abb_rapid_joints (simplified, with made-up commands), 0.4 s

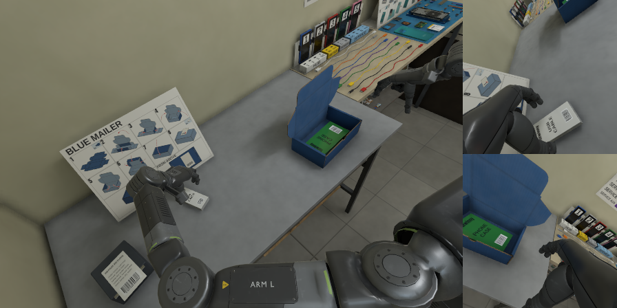R joints 35 58 -9 126 61 -90 32, 439 -291 952, 2 9 -100, 99 14 3, 96, tips 15 -11 124, 24 104 125, 6 104 125, -10 40 66, -21 39 59. L joints 81 65 -79 64 117 -64 -65, 549 450 862, 5 4 -100, -58 81 0, 72, tips 15 -3 124, 24 -89 126, 7 -91 125, -10 -40 66, -22 -39 60. Torso joints 240. Base. Camera 34 431 1575, 62 -19 -76, -45 -88 -14
T_ROB_R: MoveAbsJ [34.8,57.7,-9.3,126.4,61.0,-89.9,31.7], v10, fine, tool0;
T_ROB_R: g_MoveTo 96.0;
T_ROB_R: Set_thumb [15.0,-10.7,123.5];
T_ROB_R: Set_index [23.8,104.1,124.5];
T_ROB_R: Set_middle [6.3,104.2,125.2];
T_ROB_R: Set_ring [-9.7,39.9,66.2];
T_ROB_R: Set_little [-21.2,39.1,59.4];
T_ROB_L: MoveAbsJ [80.7,64.9,-78.5,64.4,116.6,-63.9,-65.1], v10, fine, tool0;
T_ROB_L: g_MoveTo 72.0;
T_ROB_L: Set_thumb [15.0,-3.0,124.4];
T_ROB_L: Set_index [23.8,-89.1,125.7];
T_ROB_L: Set_middle [6.5,-90.8,125.5];
T_ROB_L: Set_ring [-10.0,-39.9,65.9];
T_ROB_L: Set_little [-21.7,-39.3,59.7];
Set_torso [239.8];
Set_base [0.0,0.0,0.0];

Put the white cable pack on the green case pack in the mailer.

T_ROB_R: Set_thumb [15.0,-10.9,123.1];
T_ROB_R: Set_ring [-9.8,40.0,66.2];
T_ROB_R: Set_little [-21.5,38.7,60.0];
T_ROB_L: MoveAbsJ [76.3,64.2,-78.0,63.6,117.6,-60.7,-67.9], v100, fine, tool0;
T_ROB_L: g_MoveTo 67.7;
T_ROB_L: Set_thumb [15.0,-5.1,124.4];
T_ROB_L: Set_index [23.8,-88.1,125.7];
T_ROB_L: Set_middle [6.5,-88.7,125.1];
T_ROB_L: Set_ring [-10.0,-40.9,65.9];
T_ROB_L: Set_little [-20.7,-39.3,59.7];
Set_base [0.0,0.1,0.0];
